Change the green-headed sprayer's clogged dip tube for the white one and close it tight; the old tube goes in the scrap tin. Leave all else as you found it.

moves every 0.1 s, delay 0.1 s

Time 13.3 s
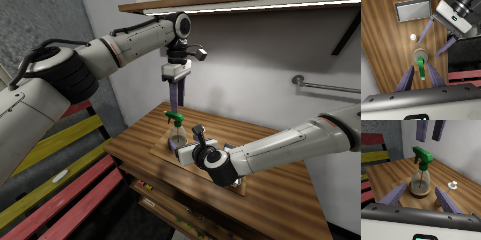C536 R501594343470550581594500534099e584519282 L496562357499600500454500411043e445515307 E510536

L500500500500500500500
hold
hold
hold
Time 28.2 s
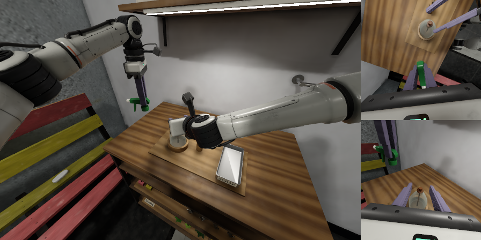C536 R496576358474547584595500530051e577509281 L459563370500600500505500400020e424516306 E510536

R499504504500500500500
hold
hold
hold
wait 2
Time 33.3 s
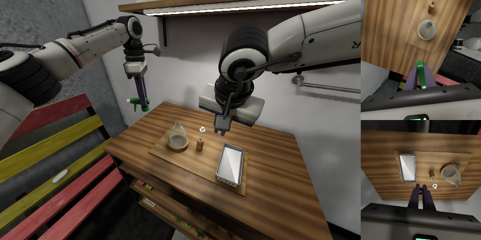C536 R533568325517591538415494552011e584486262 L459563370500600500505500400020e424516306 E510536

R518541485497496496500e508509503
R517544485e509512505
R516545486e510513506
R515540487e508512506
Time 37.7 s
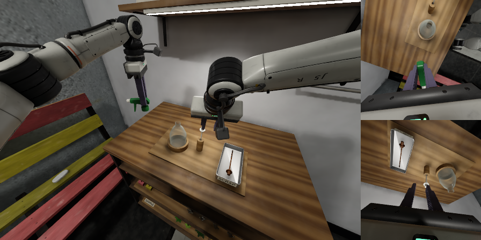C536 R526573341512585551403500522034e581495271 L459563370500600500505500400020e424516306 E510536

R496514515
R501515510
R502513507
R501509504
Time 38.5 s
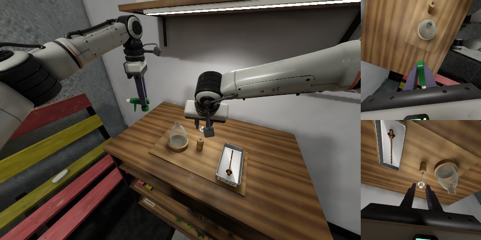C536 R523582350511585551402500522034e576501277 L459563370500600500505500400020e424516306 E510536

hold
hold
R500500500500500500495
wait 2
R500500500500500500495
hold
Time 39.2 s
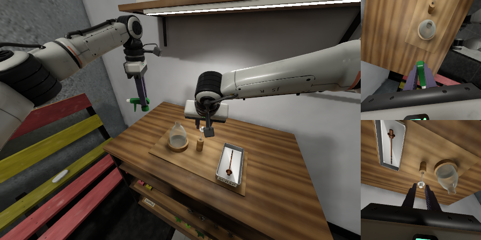C536 R523581350511585552402500522029e576501277 L459563370500600500505500400020e424516306 E510536

R500500500500500500495
hold
R500500500500500500495
hold
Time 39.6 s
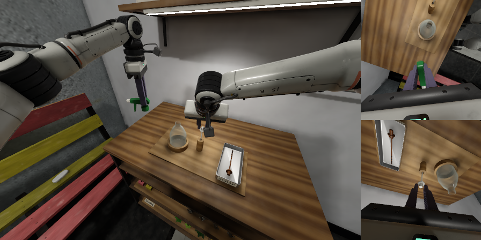C536 R523581350511585552402500522019e576501277 L459563370500600500505500400020e424516306 E510536

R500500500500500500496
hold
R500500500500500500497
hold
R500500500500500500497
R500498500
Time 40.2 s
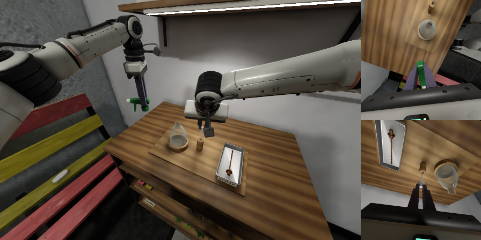C536 R523581350511585552402500522011e576501277 L459563370500600500505500400020e424516306 E510536

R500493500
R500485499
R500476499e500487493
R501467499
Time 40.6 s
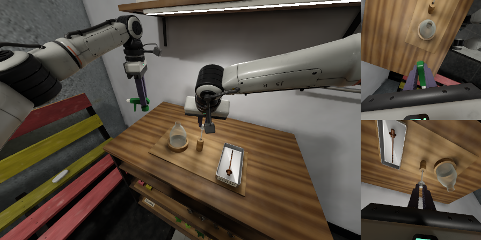C536 R523577350511585552402500522011e576500276 L459563370500600500505500400020e424516306 E510536

R500459499
R497457500500498500500
R492460502499496499500
R485465504499492499500
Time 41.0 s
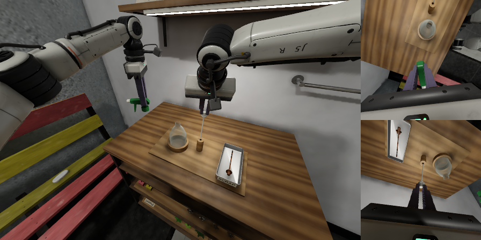C536 R522559350510585552402500520011e577494272 L459563370500600500505500400020e424516307 E510536

R478470507499488500500
R474473509498486500500
R473475510498485500500
R472477510500486500500
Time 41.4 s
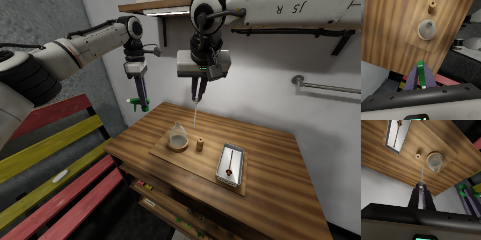C536 R512546353501587550400501502011e572492273 L459563370500600500505500400020e424516306 E510536

R472482510500489500500
R472488509500493500500
R475495509
R481499507501499500500
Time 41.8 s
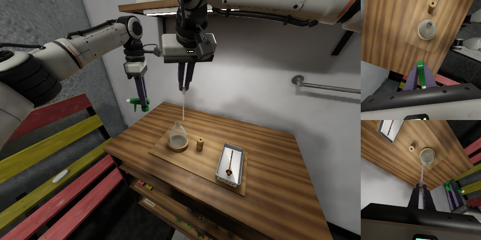C536 R500539357494587549401501487011e562494276 L459563370500600500505500400020e424516306 E510536

R488501504
R494501502
hold
R499500501
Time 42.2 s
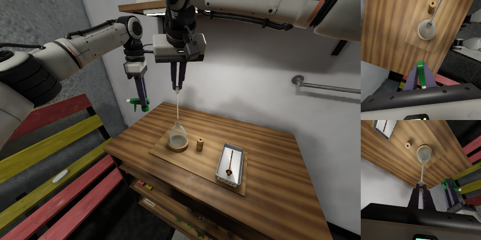C536 R496539359494587550401501487011e555495277 L459563370500600500505500400020e424516306 E510536

hold
R500500500
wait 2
R500502500
R500506500
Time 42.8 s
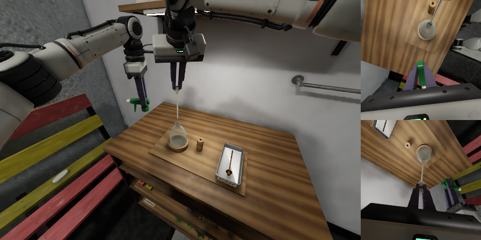C536 R496540359494587550401501487011e555495277 L459563370500600500505500400020e424516306 E510536

R501515500
R501523501500500501500
R500534501e508508504
R501543500e508510505
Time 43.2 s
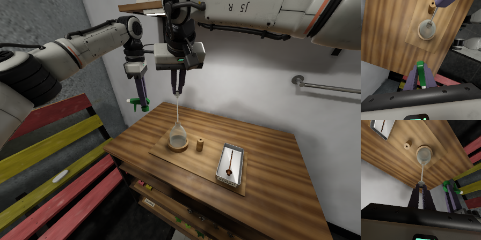C536 R496546359494586550401500487011e557497278 L459563370500600500505500400020e424516306 E510536

R500547499
R500546500
R500543500
R500538500
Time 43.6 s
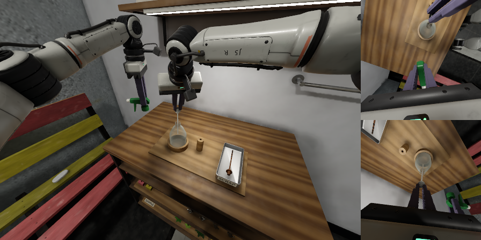C536 R496565359493586550401500487011e561502281 L459562370500600500505500400020e424516306 E510536

R500526500
R500514499
R500506500
R500503500500500500523
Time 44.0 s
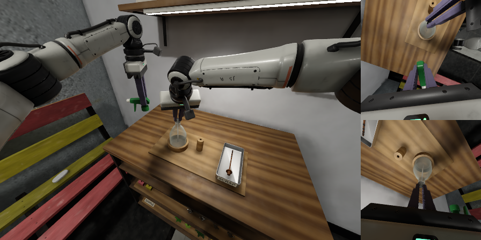C536 R496577359493586550401500487011e561507283 L459562370500600500505500400020e424516306 E510536

hold
hold
R500500500
hold
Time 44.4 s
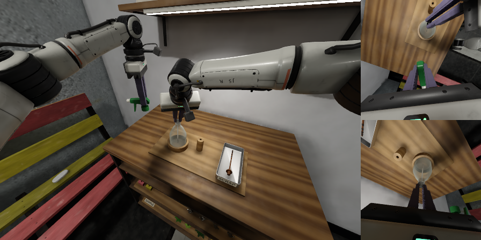C536 R496578359493586550401500487019e561507283 L459562370500600500505500400020e424516306 E510536

hold
hold
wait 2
R502498497 L500500500500500500505
R503495492
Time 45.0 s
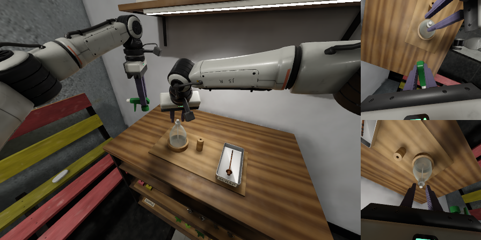C536 R496578359493587550401500487034e561507283 L459562370500600500505500400020e424516306 E510536

R504492486500501501500
R505491482500505503507
R505493483501515511500
R504499487502526519515
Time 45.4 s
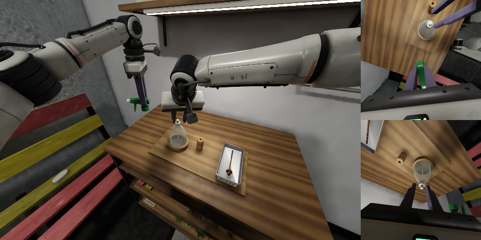C536 R498574352493586551400496493034e565503281 L459562370500600500505500400020e424516306 E510536

R504504491502534526500e515492493
R503507492501537530524
R503507493501537533500
R503507494500537534508
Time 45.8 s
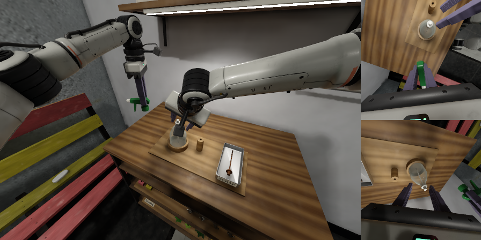C536 R499576348487580559419457540058e572500278 L459563370500600500505500400020e424516306 E510536

R502507493499537535500
R502507493499536536508
R503507493498534537500
R503507494497533539508
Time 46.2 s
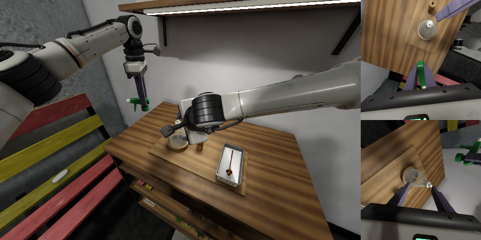C536 R500579345481571568482430569074e580505278 L459563370500600500505500400020e424516306 E510536

R502506494496532539500 L504500498501500500500
R502506494496530540509 L509500496502499501500
R503506493496529541500 L516500493503497501500e497496498
R503507494495528541508 L524500491505496501500
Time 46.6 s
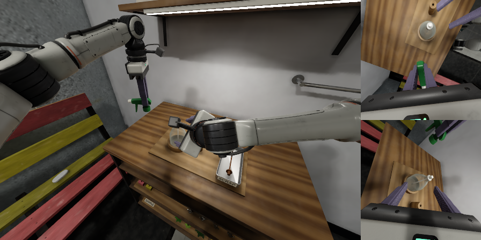C536 R501582342474561575554445564091e590521280 L462563369499600502506502400020e424516306 E510536

R502508496495525538500e514545497 L530501488506496502500
R500511499495521534500e509542495 L535501486507495502500e503501500
R498516506496514525500 L537501485507495502500e508494500
R495520513498508515500 L537501485507495502500
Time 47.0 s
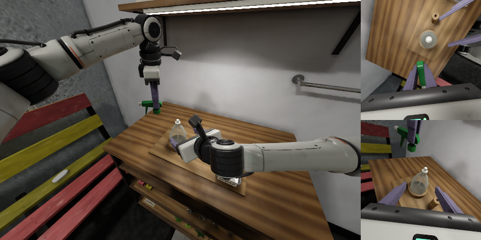C536 R502586341471552580591491540099e596541278 L475563363496599513513513402020e424515306 E510536

R493524519499504507500 L537501485507494502500
R491526522 L536501485508495501500
R491524523e484501508 L533502486507496501500
R491519522e483480512 L528504489506496501500
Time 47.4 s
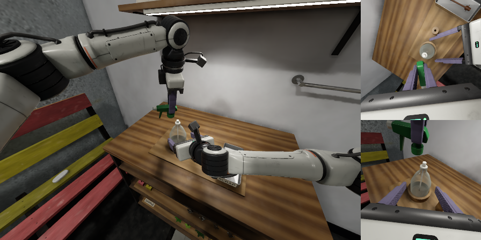C536 R499597350470550581594500534099e592552279 L491564356491597524520525405020e431512306 E510536

R493513520e484477511 L517509493503497500500
R494510516e485487508 L505512498
R496507511e489494505 L500510500
R498505507500500500495e493496503 L500506500
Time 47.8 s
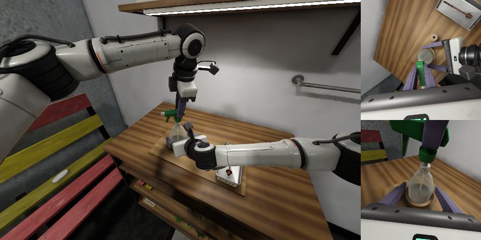C536 R496603358470550581594500535099e585546283 L497568354490596527523529407020e436513307 E510536

L500502500
hold
hold
R500500500500500500495
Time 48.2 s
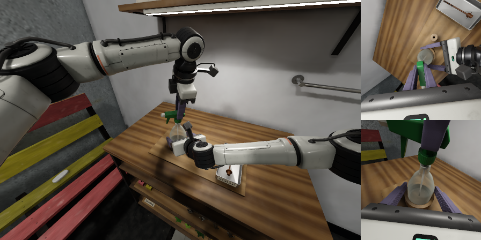C536 R495604359470550581594500535094e584545284 L497569354490596527523529407020e435514307 E510536

hold
R500500500500500500495
hold
R500500500500500500495
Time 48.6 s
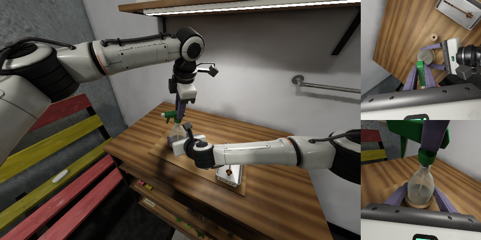C536 R495604359470550581594500535084e584545284 L497569354490596527523529407020e435514307 E510536

hold
R500500500500500500495
hold
R500500500500500500495
R500500500500500500505
hold
R500500500500500500505
hold
L500501500501500500490
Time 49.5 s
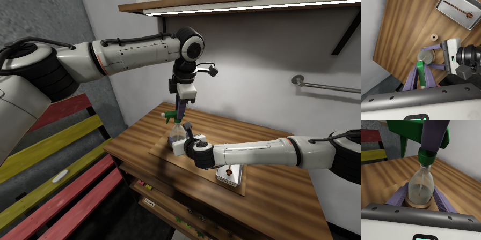C536 R495604359470550581594500535078e584545284 L497569354490596527523529407020e435514307 E510536

L501504500
L501507500
L501508500
L501506501
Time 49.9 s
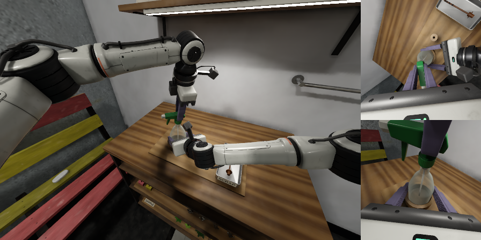C536 R495604359470550581594500535078e584545284 L497571354490596528523529407020e435514307 E510536

L500503502
L499501503
L498501503
L499501503
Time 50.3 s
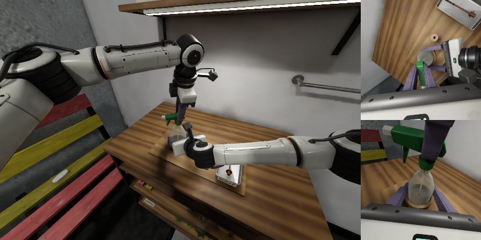C536 R495604359470550581594500535078e584545284 L497572355490596528523529407020e435515307 E510536

L499501502497500499500
L499501502493501498500
L499502503489504497500
L499502504486509497500
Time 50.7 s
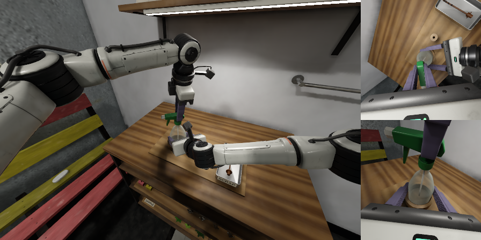C536 R495604359470550581594500535078e584545284 L497573356493598520522521405020e435516308 E510536

L499502503485518497500
L499502502487526497500
L500501501493530498500e506502500
L501501500498530500500
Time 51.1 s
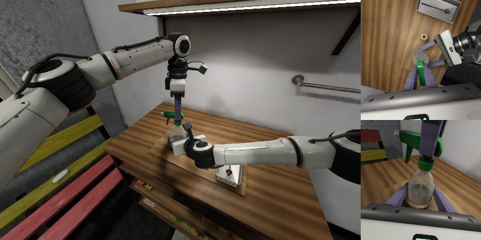C536 R495604359470550581594500535078e584545284 L496573357500600501493501400020e440520309 E510536

L500502499500524500500
L500502499500516500500
L500501500500508500500
L500500500500503500500
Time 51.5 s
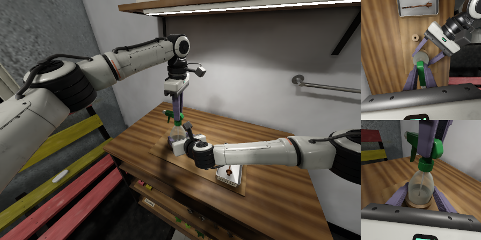C536 R495604359470550581594500535078e584545284 L496574357500600501462500408020e440520309 E510536

hold
R499500500
L500500499500501500500
L500500499500511500500
L501501500499522500500
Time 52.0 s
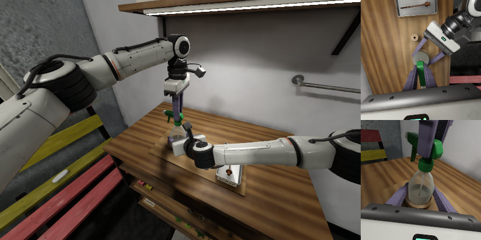C536 R495604359470550581594500535078e583545284 L496574357500600501460501408020e440520309 E510536

L500501500499531500500
L500501499500536500500e498499500
L500501499500534500500
L500501499499527500524
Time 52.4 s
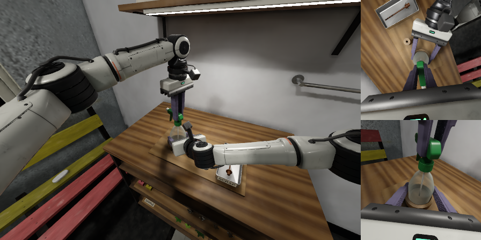C536 R495604359470550581594500535078e583545284 L496574357499600501425500434020e440521309 E510536

L501501500499515500500
hold
L500501499500501499500
hold
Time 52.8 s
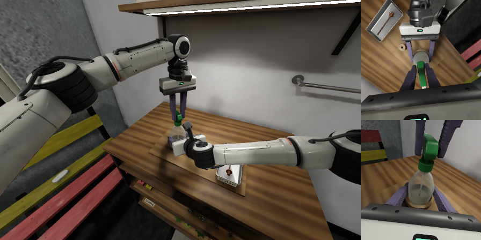C536 R495604359470550581594500535078e583545284 L497574357499600500411500455041e441521309 E510536

hold
L500497500
L499486500
L495474500
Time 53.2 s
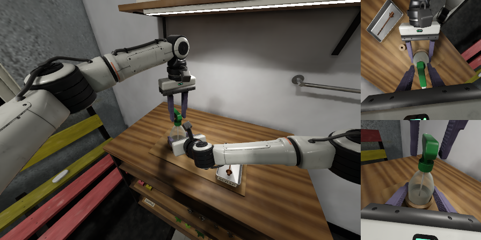C536 R495604359470550581594500535078e583545284 L496574357500600500411500455044e440521309 E510536

L485477498
L475487498500500500460
L471498498500500500460e473498499
L473506499500500500460e474501499
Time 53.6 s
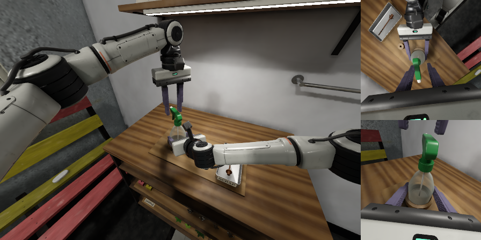C536 R495604359470550581594500535078e583545284 L490566356500600501411501455044e435518308 E510536

L483516503e483508500
L494522508499500501500e499510502
L507517517499500501473
L518506524501499500500
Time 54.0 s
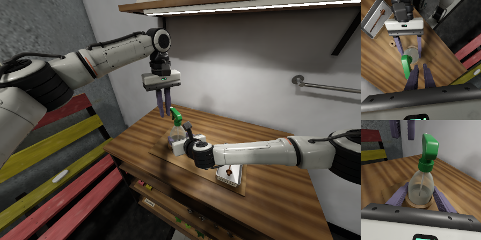C536 R495604359470550581594500535078e584545284 L483572358500600500411500455005e428520308 E510536

L529502527503494499500
L538501526505488498500
L544500510504486498500
L544499489502485499500
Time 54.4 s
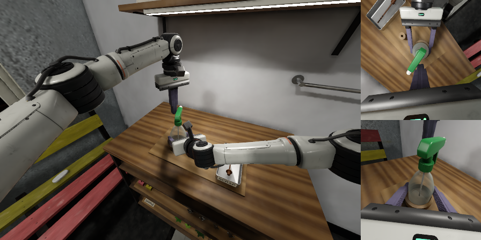C536 R496604359470550581594500534078e583545284 L494574368501600503415503447000e448521308 E510536

L534500470499485500500
L520500459496486501500e489496502
L500500458496486501500e470495504
L485500461498486500500
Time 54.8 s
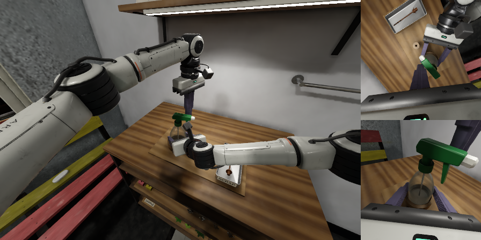C536 R495604359470550581594500535078e583545284 L508574357500600502429501430000e453521307 E510536

L469501471499486500500
L458501483499486500500
L456501501499486500500
L459500520499486500500e475500497
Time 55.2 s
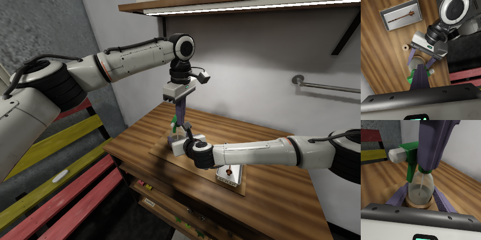C536 R495603359470550581594499535078e583545284 L496574345500600501446501416000e432521309 E510536

L472500535499485500500e499498500
L488500544499485500500e523500503
L507501542500487501500e543500503
L522501535502488500500
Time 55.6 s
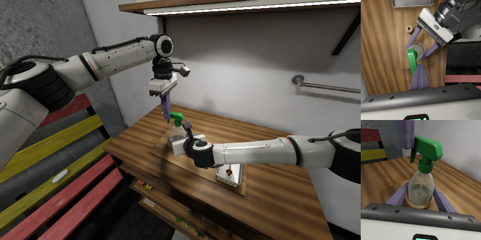C536 R495604359470550581594500534078e583544284 L484574358501600499466500406000e430521309 E510536

L533500525504487499500
L541500510505486498500
L544500494504486499500
L538500476499486501500
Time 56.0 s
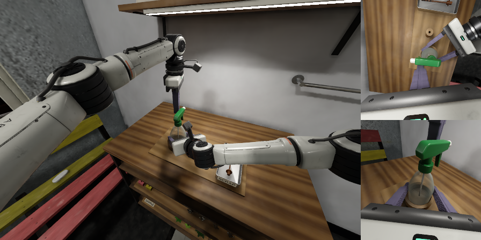C536 R495604359470550581594500534078e583545284 L497574368502600503485503401000e452521308 E510536

L526500464496486502500
L508500462497487501500e474495503
L493500464499488500500
L479501468499488499500
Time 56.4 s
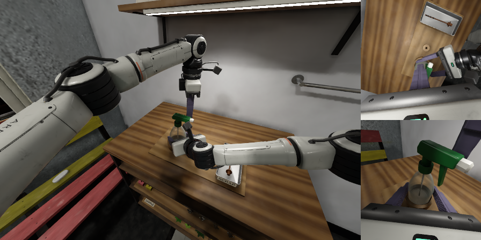C536 R495604359470550581594500535078e583545284 L508574355499600501506501400000e452520307 E510536

L466501474499487499500
L462501486499487500500
L467500501499488500500
L476500509499491500500
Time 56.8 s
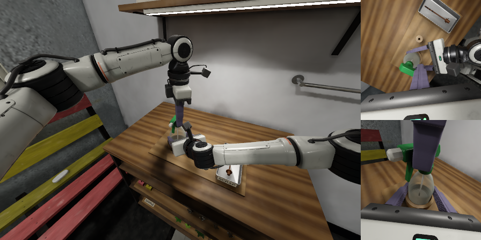C536 R495604359470550581594499535078e583545284 L496574345500600502524502403000e431520309 E510536

L484501509499495500500
L493494505499497500500
L501482500499499501540
L509477503500500501540e516485498
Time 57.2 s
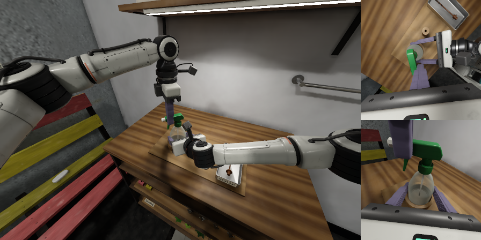C536 R495604359470550581594500535078e583545284 L488574348500600500534500406000e426521308 E510536

L514480512500500500540
L515487520500500500538
R500500500500500500505 L515495522
L511499516
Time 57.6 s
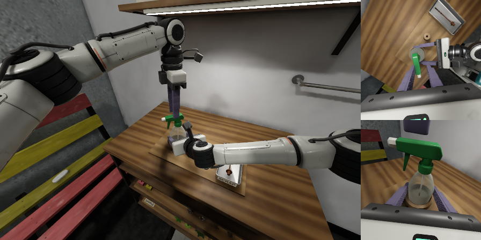C536 R495603359470550581594500535078e583545284 L493565353500600500534500406044e437516308 E510536

L504501507
hold
hold
hold
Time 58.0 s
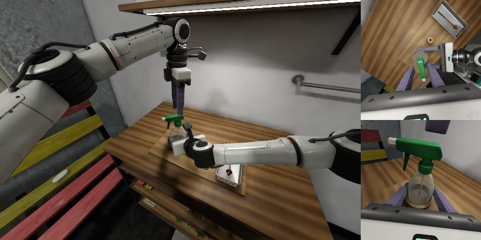C536 R495603359470550581594500535078e584545284 L496565357500600500534500406044e443516307 E510536

L500506501500498500500
L500513501500497500500
L500519500
L500521500500499500500
